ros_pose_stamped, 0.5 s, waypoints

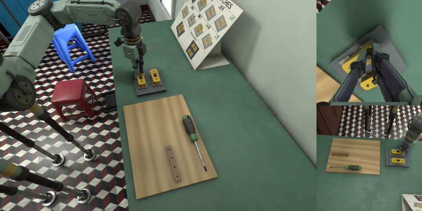R 612 207 56, 1 -1 -100, 48 88 0, 9. Camera 650 -358 552, 5 58 -81, 99 -11 -2
pose: {position: {x: 0.6115, y: 0.2067, z: 0.0562}, orientation: {x: 0.249, y: 0.968, z: -0.002, w: 0.007}}
gripper: {position: 0.0089}

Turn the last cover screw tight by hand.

pose: {position: {x: 0.6169, y: 0.2096, z: 0.0562}, orientation: {x: 0.656, y: 0.755, z: 0.000, w: 0.007}}
gripper: {position: 0.0001}
